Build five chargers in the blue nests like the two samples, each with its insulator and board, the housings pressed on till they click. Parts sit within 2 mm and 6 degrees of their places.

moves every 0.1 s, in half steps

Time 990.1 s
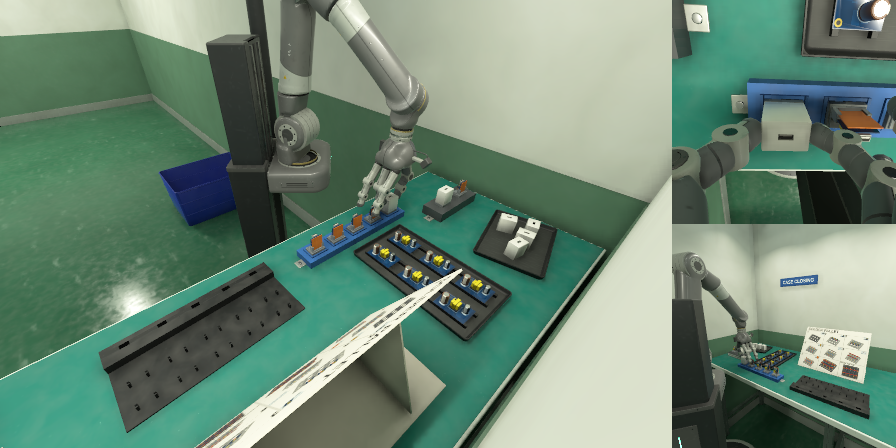C538 R537625441496600498423496436038t500470675i530596676m500531678r470595676e473497486

Rt500497500m500502500
hold
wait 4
R499500498
hold
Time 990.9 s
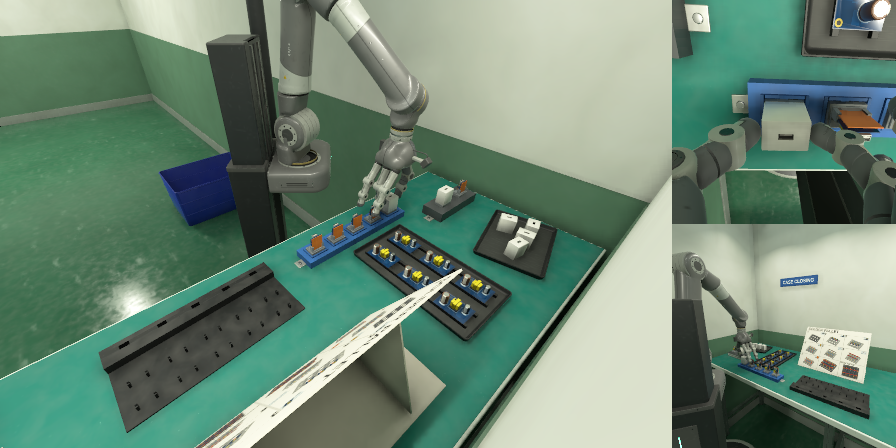C538 R536625441496600498423496436042t500467675i530596676m500533678r470595676e473497486

Rt500499500i500502499r500502499
Ri500505497r500505497
Rt500499500i500508496r500508496
R500486500t500497500i500516491m500501500r500517490
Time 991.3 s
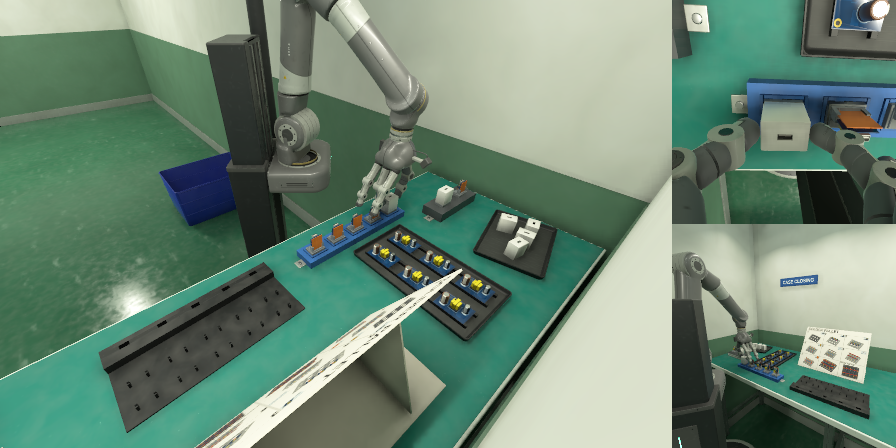C538 R536625441496600498423496436043t500466675i530602673m500533678r470601673e473497486

R500460500i500516490m500502500r500519489
R511442494500492500500i500513491r500518488
R532438482500482500500r500512491
R559454465500470500500i500506495r500507494
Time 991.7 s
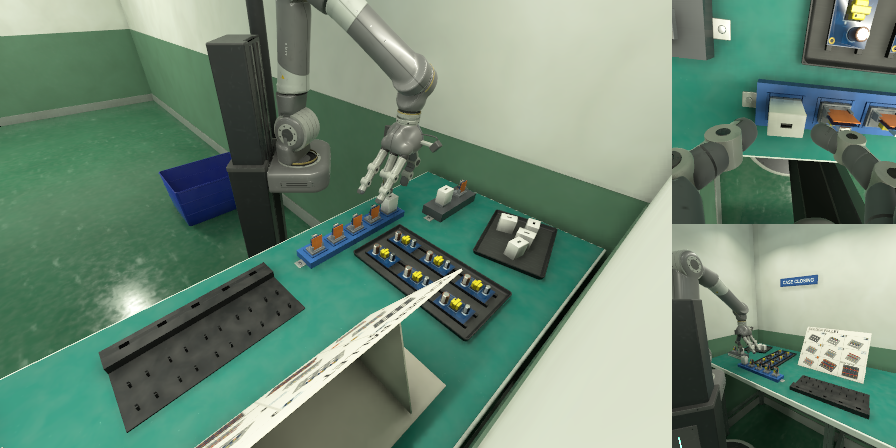C538 R541612438497600497430496429047t500464675i530616664m500534678r470621660e470497488

R585478450500460500500i500505496
R602496442501454502500i500505496
R608502439500448500500i500505496r500502499
R605502439499446498500i500505495
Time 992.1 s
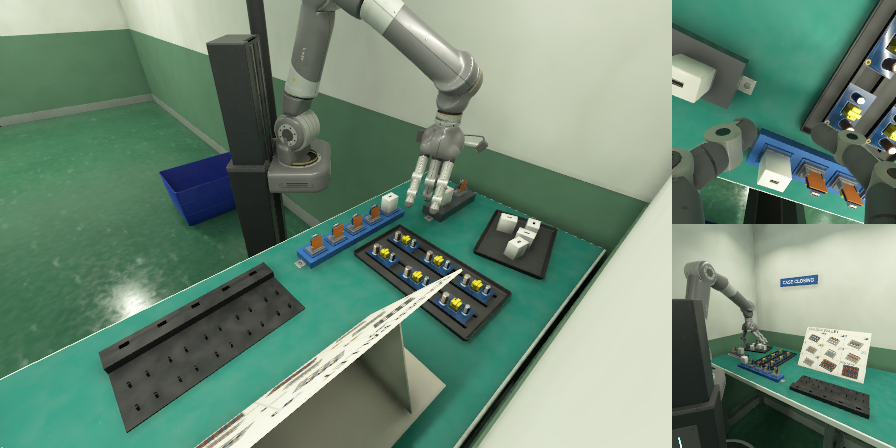C538 R564611425497600497461496408047t500464675i530621660m500534678r470625657e488500479

R601500440499446498500i500504496
R601502440500444497500i500504496
R599502441500444497500i500503497r500501499
R601500440498446497500
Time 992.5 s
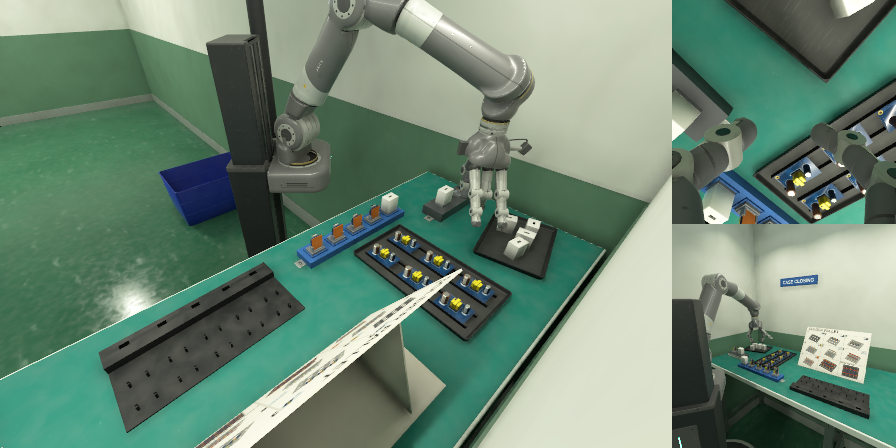C538 R586611412499600496503496400047t500464675i530620661m500534678r470624658e507510469

R605502439498446497500
R602508439500450497500i500503497
R596516441500456497500i500503497
R579532452499464498500i500503497
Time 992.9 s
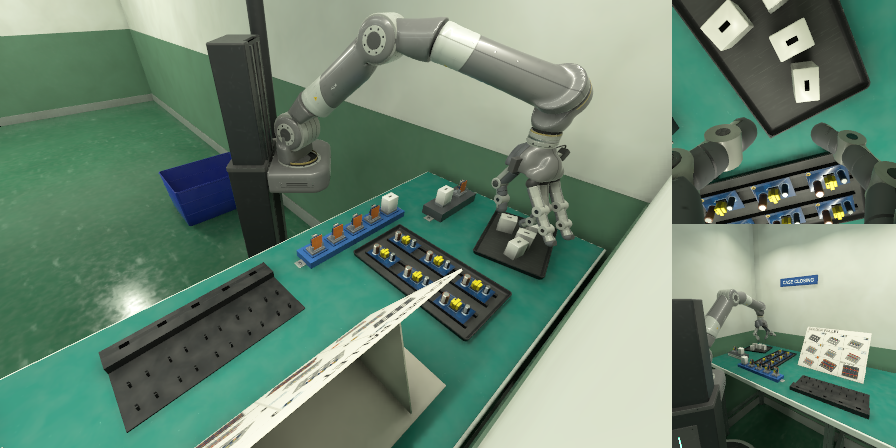C538 R608613400500600497538497408047t500464675i530618663m500534678r470623658e524526456

R555548469499472498500i500503497
R529554482499480496500
R511548491499490496500
R500532497499496498500
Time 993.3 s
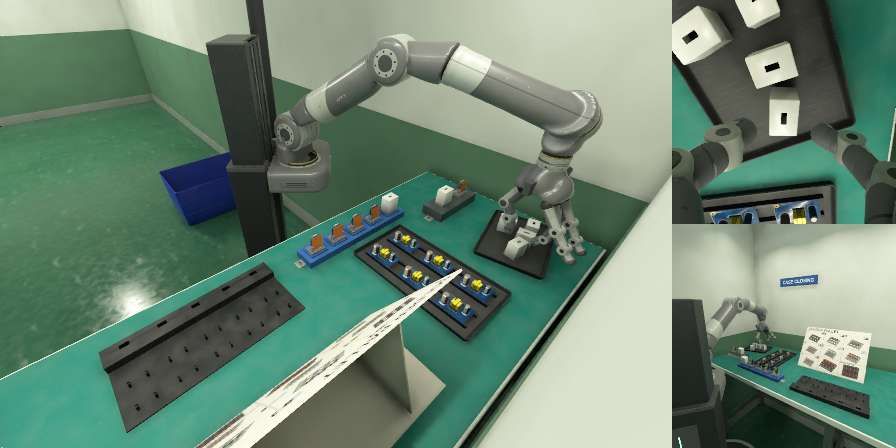C538 R613624396501600497550497413047t500464675i530616665m500534678r470623658e530537450

R500516500i500506495
hold
hold
R502510499t500503500i500507493m500496500
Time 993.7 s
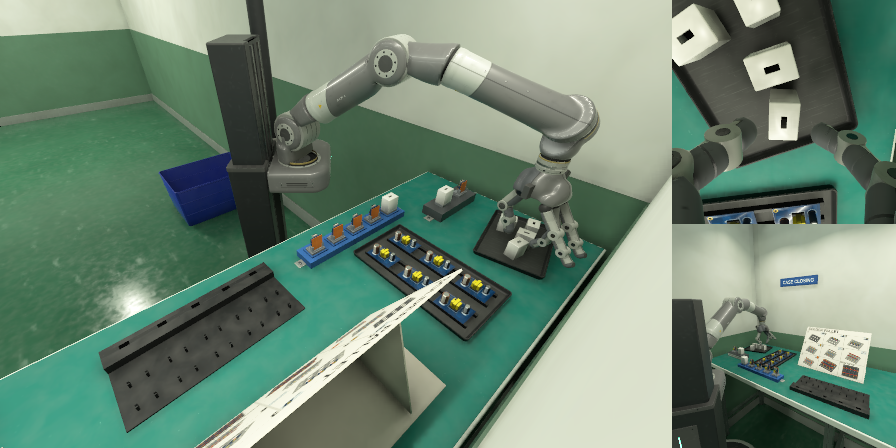C538 R614625396502600497550496413047t500464675i530618663m500534678r470623658e530537450

R502520499t500504500e498504491
R502526499m500496500
R500524500t500504500m500496500
R500520500t500504500m500496500
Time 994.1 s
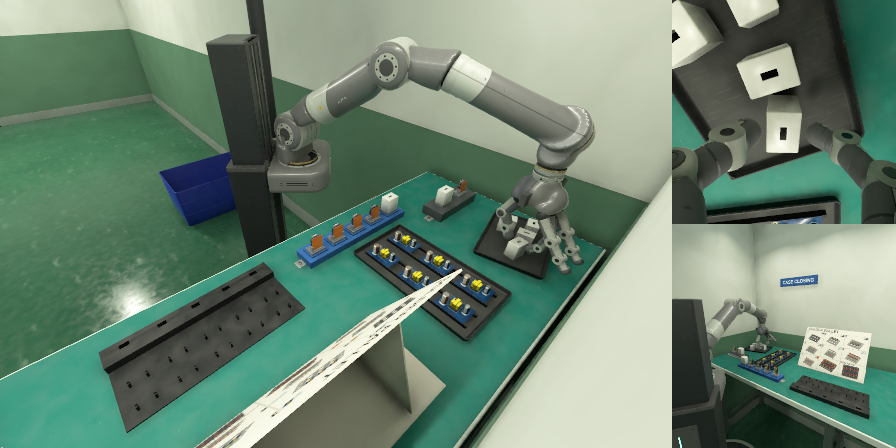C538 R614631396502600497550496413038t500468675i530619662m500529678r470623658e531538449

R500514500m500496500
R500508500t500504500m500496500
Rt500504500m500496500
Rm500496500
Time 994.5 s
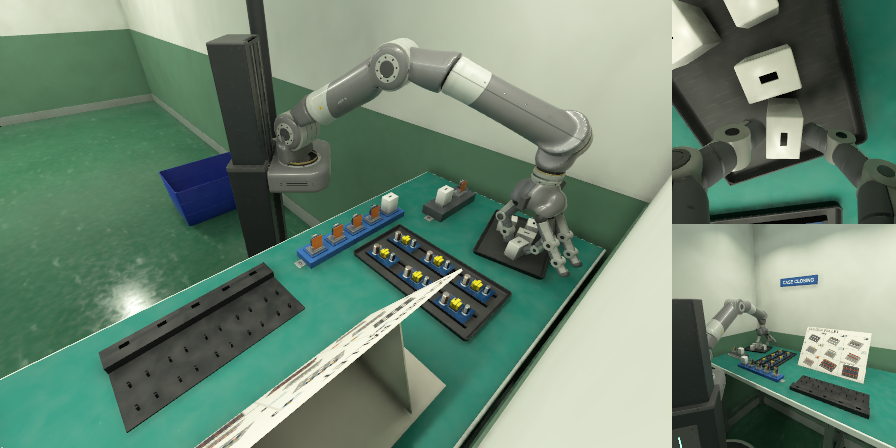C538 R614632396502600497550496413029t500473675i530619662m500525678r470623658e531539449

Rt500504500m500496500
Rt500499500m500499500
Rt500508498i500503497m500487496r500499501
R500496500t500516494i500500499m500474489r500496504
R500476500t500523491i500496503m500466484r500492507
R500452500i500495504r500491507
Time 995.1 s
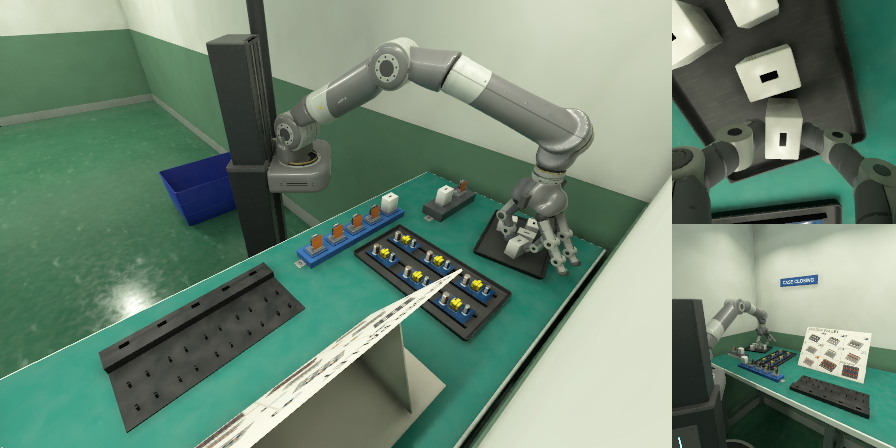C538 R614630396502600497550496413024t500474675i530615665m500521677r470620662e531538449

R497430500t500523491i500496503m500467484r500492506
R490420503500498500500i500497502r500492506
R461430516500496500500r500492505
R427450527500496500500i500498501
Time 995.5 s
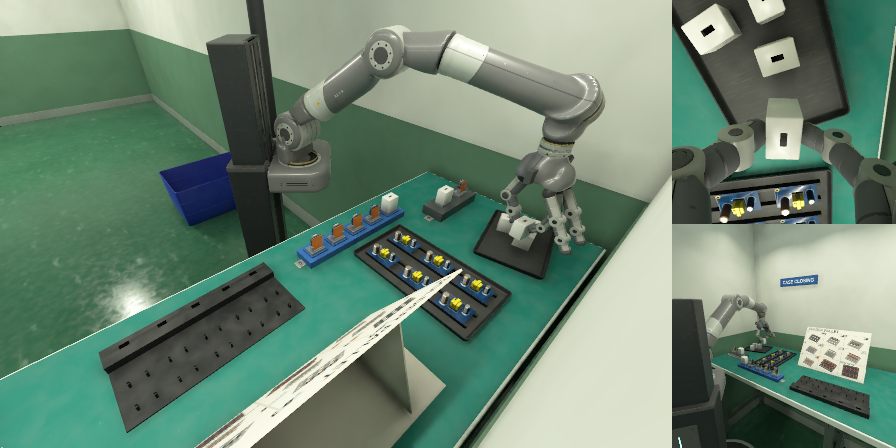C538 R610615397502600496551496414023t500475675i530609669m500522677r470610669e526530452

R405472535500496500500i500497502r500497502
R396490537501496502500i500496502r500495503
R393500539501494502500
R393500539501494502500i500497502r500497501
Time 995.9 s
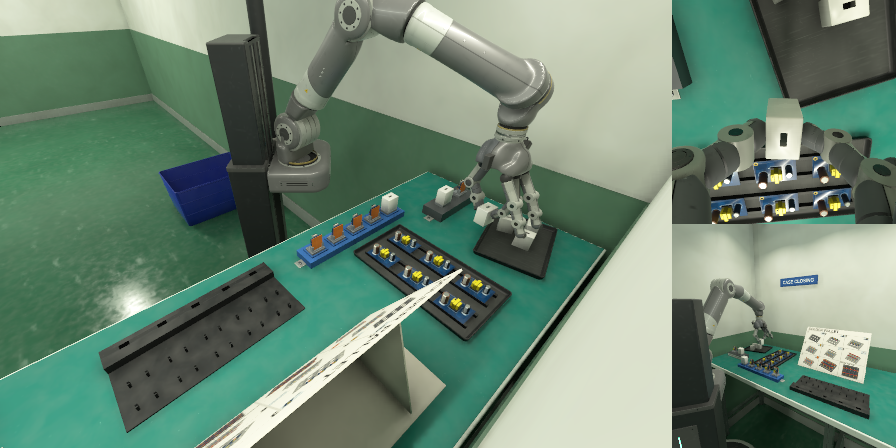C538 R588611406503600496554495416023t500475675i530605672m500522677r470603673e507512461

R392498541501494502500i500496502r500498501
R392500541501494504500r500498501
R390500539501494504500i500498501r500496502
R390500539501494502500i500497501r500497501
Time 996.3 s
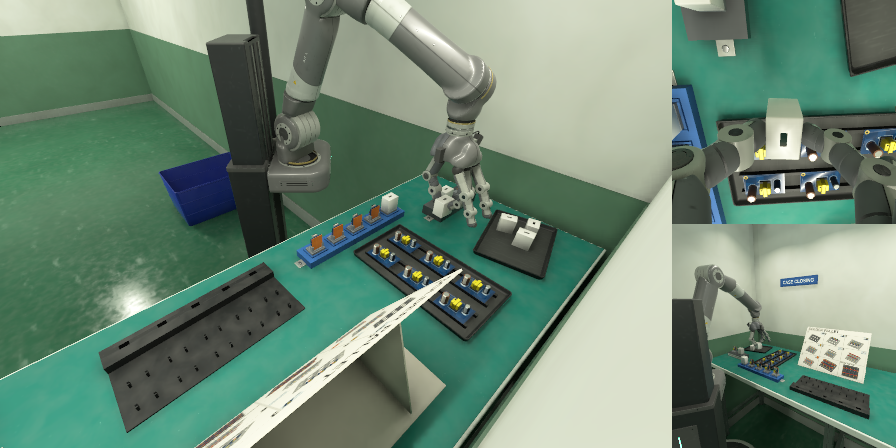C538 R563611415503600496558495419023t500475675i530601674m500522677r470600674e490502472

R390500539501494502500
R392500541501494502500r500498501
R399500537502494503500i500497501r500496501
R407500534i500496502
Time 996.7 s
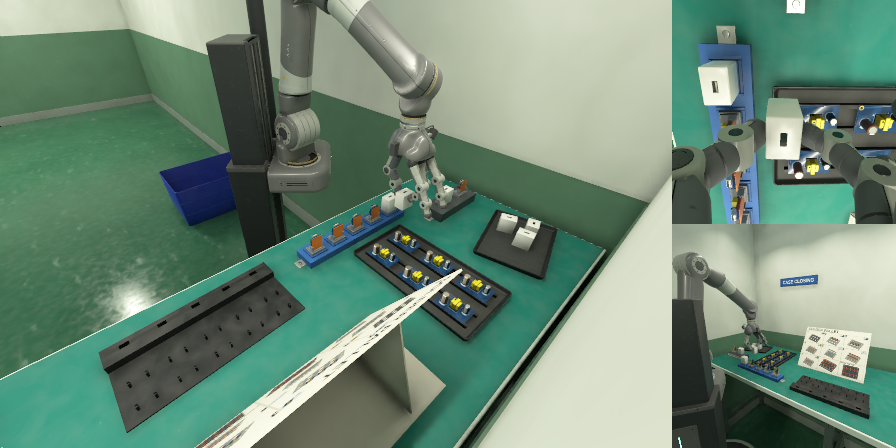C538 R539611424503600497562495422023t500475675i530598675m500522677r470597676e472497485

R420500528500498503500
R433502522500496503500
R451508516
R468512511
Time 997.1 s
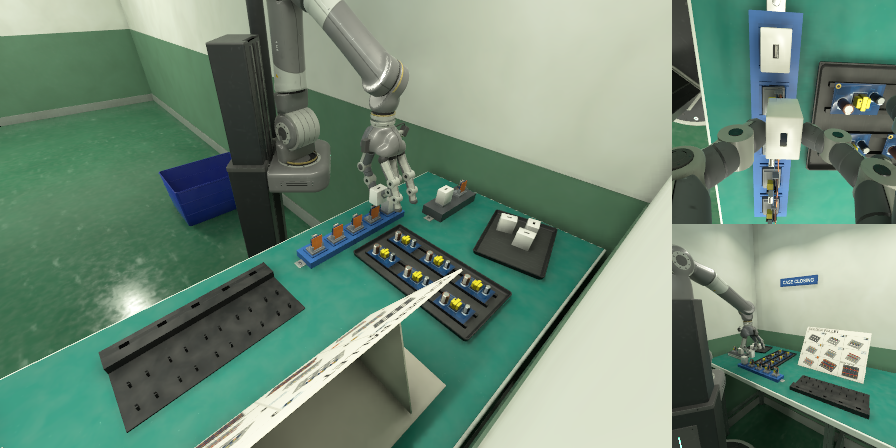C538 R524612429503600496564495423023t500475675i530595677m500522677r470594676e461496493

R484508505
hold
hold
hold
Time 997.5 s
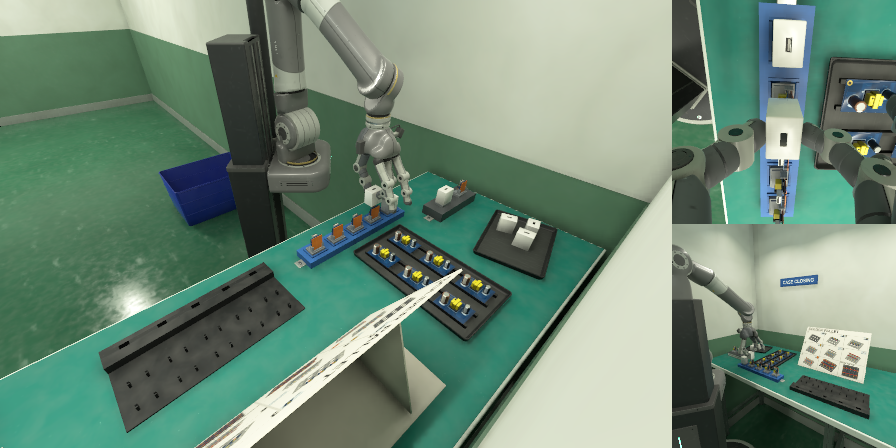C538 R522613430502600497564496423023t500475675i530594677m500522677r470594676e460496494

hold
R504508499
R506518498500500503500
R504524499
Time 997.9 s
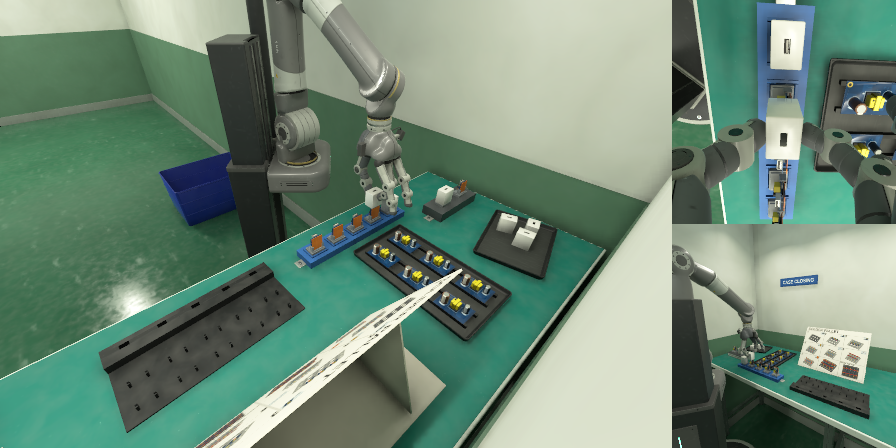C538 R523615430501600497564497423023t500475675i530594677m500522677r470594676e462496493

R502526499
R500528500499500498500
R498528501
R498526501
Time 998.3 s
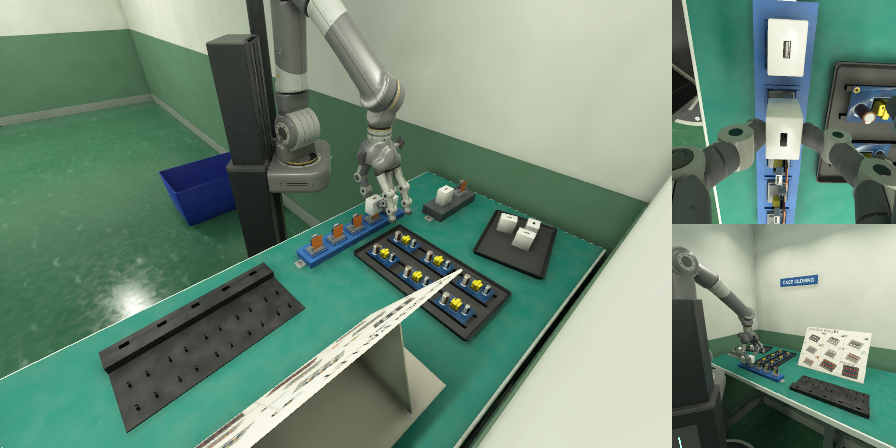C538 R523622429501600496564496423023t500475675i530594677m500522677r470594676e465496490

R500520500
R500510500
hold
hold
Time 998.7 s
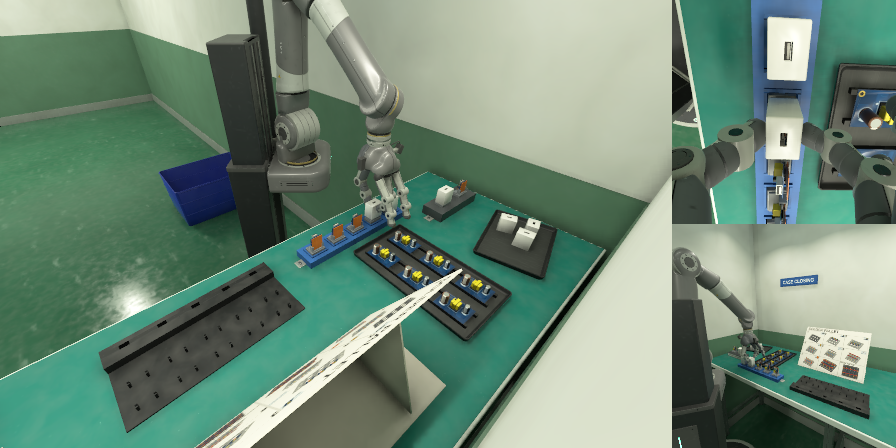C538 R523624430501600496564496423023t500475675i530594677m500522677r470594676e466496489

hold
R500502500
R500504500
R500508500
R500510500
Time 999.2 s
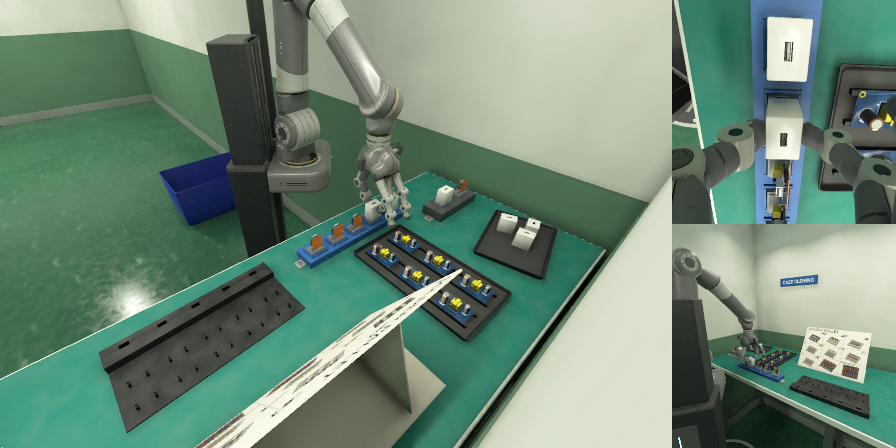C538 R523625430501600496564496423023t500475675i530594677m500522677r470594676e467496488

R500510500
R500510500
R500514500
R500518500
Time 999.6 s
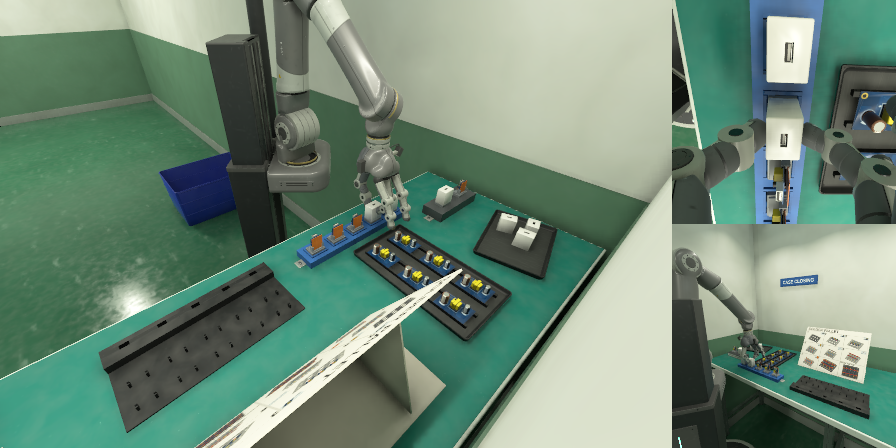C538 R523626429501600496564496423023t500475675i530594677m500522677r470594676e468496488

R500522500
R502500499
hold
hold
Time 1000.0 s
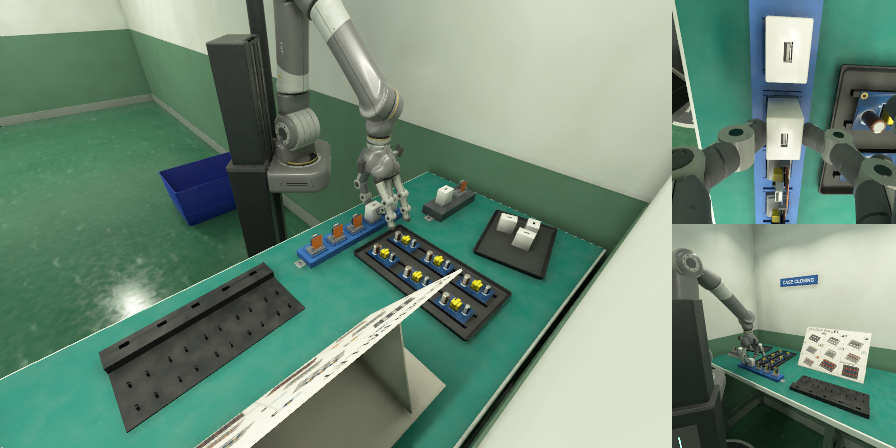C538 R523626429501600496564496423023t500476674i530594677m500522677r470594676e468496488

R500502500
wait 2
R500500500t500519493m500471487
R500498500t500508498m500487496
Rt500499500m500500501
Rt500498500m500502500
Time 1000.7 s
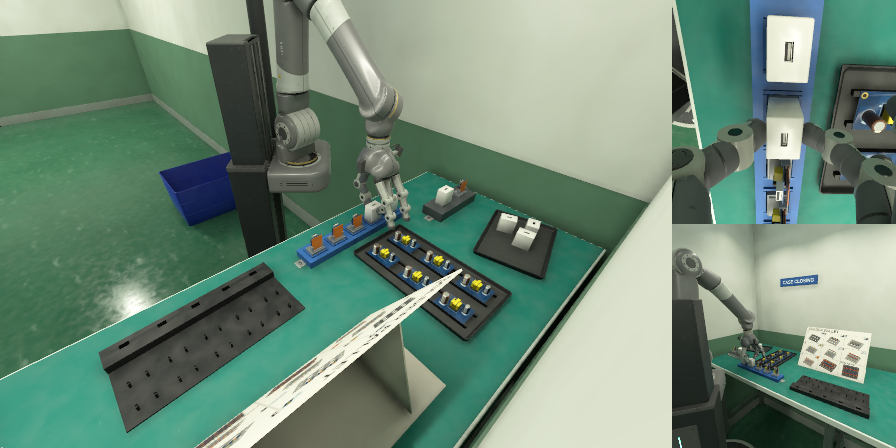C538 R523626429501600496564496423027t500473675i530594677m500524678r470594676e467496488

Rt500497500m500503500
Rt500497499m500503499
Rt500494500i500513493m500506500r500513494
Ri500517491r500520489
Rt500497501i500517490m500503501r500517490
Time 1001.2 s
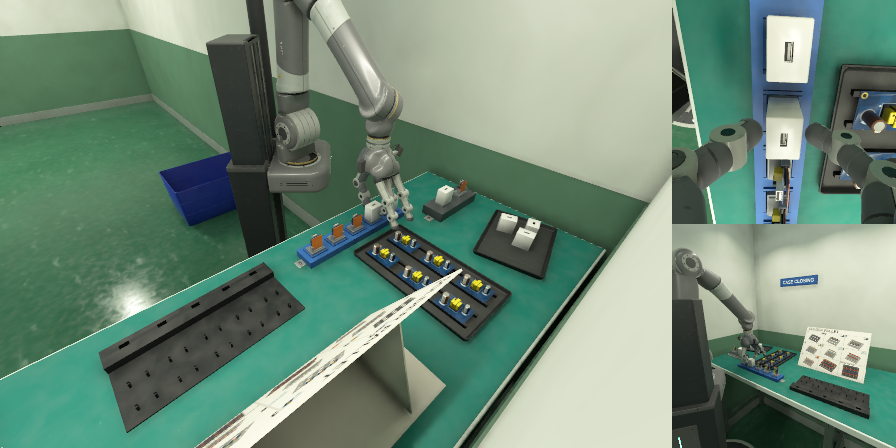C538 R523626429501600496564496423038t500468675i530608670m500530677r470608669e467496488

R500484500t500495501i500516489m500505501r500516489
R500460500i500513490r500511492
R510440500500504500500i500510491r500509493
R527434499500512500500t500498500i500506495m500502500r500506495
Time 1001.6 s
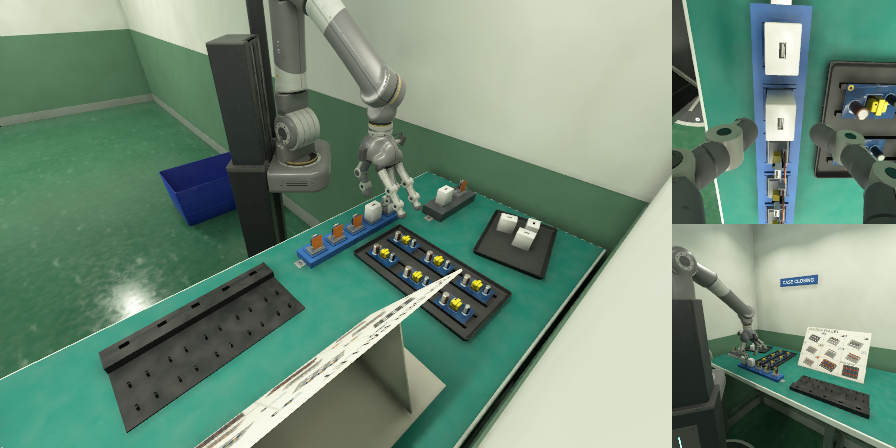C538 R524616429502600496562496422046t500465676i530622659m500533678r470622659e464496491

R559450497501522502500
R592476493503528500500t500499500
R613494491502534499500
R619500492500538500500
